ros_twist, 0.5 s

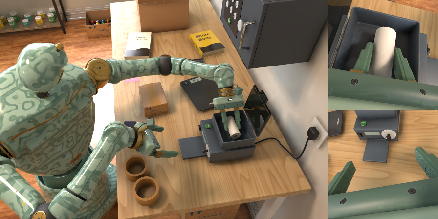R 532 175 961, 40 69 -61, 87 -48 3, 110. L 671 418 893, 55 -52 -65, -71 -71 -3, 36. Camera 873 -260 1749, -41 52 -75, 80 59 -3

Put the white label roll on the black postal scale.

right_twist: {linear: {x: 0.000, y: 0.000, z: 0.000}, angular: {x: 0.00, y: 0.00, z: 0.00}}
right_gripper: {position: 0.110}
left_twist: {linear: {x: -0.026, y: 0.004, z: 0.082}, angular: {x: 0.00, y: 0.00, z: 0.04}}
left_gripper: {position: 0.027}
